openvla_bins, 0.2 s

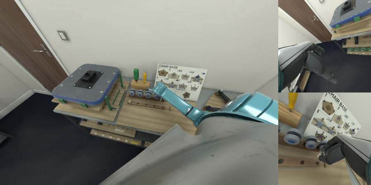R 174 45 749, 0 67 74, 63 -58 52, 12, tips 15 33 124, 21 62 125, 4 60 125. L -538 275 251, 0 67 74, 56 62 -55, 96, tips 15 12 123, 21 -106 124, 4 -106 125. Base. Head -34 48. Camera 719, 0 -67 -74

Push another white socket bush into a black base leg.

172 130 122 126 118 118 1 128 128 128 128 128 128 128 128 128 128 128 128 128 128 128 255 128 128 128 128 128 128 128 128 128 128 128 128 128 128
